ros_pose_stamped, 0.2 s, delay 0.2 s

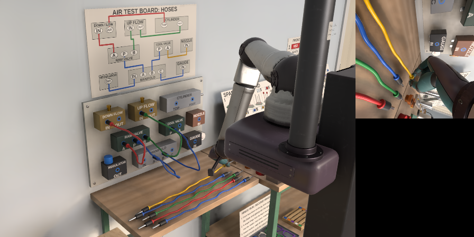R 498 -261 888, 1 -70 -71, 100 1 0, 3, tips 15 33 124, 16 58 126, 6 45 63, -10 42 56, -22 42 51. Base. Camera -405 790 1604, 71 -61 -35, -66 -75 0
pose: {position: {x: 0.4984, y: -0.2612, z: 0.8876}, orientation: {x: 0.649, y: 0.658, z: -0.267, w: 0.271}}
gripper: {position: 0.0034}
thumb: {thumb_x: 0.0149, thumb_y: 0.0335, thumb_z: 0.1243}
index: {index_x: 0.0157, index_y: 0.0584, index_z: 0.1257}
middle: {middle_x: 0.0065, middle_y: 0.0453, middle_z: 0.0630}
ring: {ring_x: -0.0098, ring_y: 0.0425, ring_z: 0.0563}
little: {little_x: -0.0221, little_y: 0.0418, little_z: 0.0511}
base: {forward: 0.0000, left: 0.0000, turn_left: 0.000}

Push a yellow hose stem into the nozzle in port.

pose: {position: {x: 0.4951, y: -0.2710, z: 0.9441}, orientation: {x: 0.627, y: 0.642, z: -0.308, w: 0.317}}
gripper: {position: 0.0000}
thumb: {thumb_x: 0.0169, thumb_y: 0.0444, thumb_z: 0.1213}
index: {index_x: 0.0167, index_y: 0.0493, index_z: 0.1227}
middle: {middle_x: 0.0064, middle_y: 0.0453, middle_z: 0.0633}
ring: {ring_x: -0.0099, ring_y: 0.0426, ring_z: 0.0560}
little: {little_x: -0.0215, little_y: 0.0410, little_z: 0.0517}
base: {forward: 0.0002, left: 0.0000, turn_left: 0.000}
